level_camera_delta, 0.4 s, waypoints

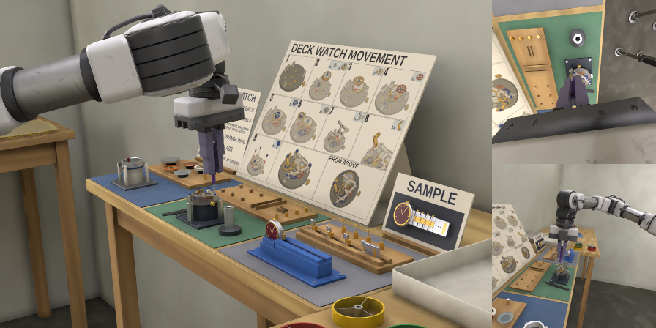R -73 341 1335, 1 100 0, -77 0 -64, 8. Base. Camera 1281, -1 25 97, 100 5 0

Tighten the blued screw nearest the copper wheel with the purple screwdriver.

R500498500499526501493 B500500500
